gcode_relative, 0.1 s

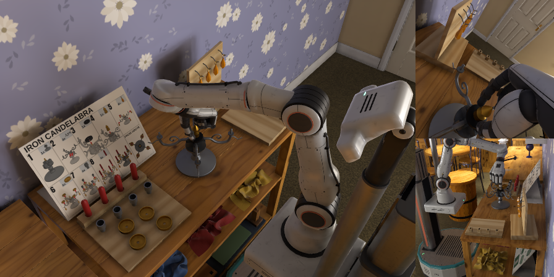R 557 0 174, -1 -1 -100, -8 -100 1, 14, tips 12 41 177, 32 91 178, 9 63 99, -14 58 88, -30 58 79. Base. Camera -103 727 1154, 44 -53 -72, -76 -65 1

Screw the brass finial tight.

G91 G1 X0.0 Y0.0 Z0.0 A0.0 B0.0 C0.0 S1.3
M100 (thumb) -0.1 2.3 -0.4
M100 (index) 0.4 -2.2 -0.4
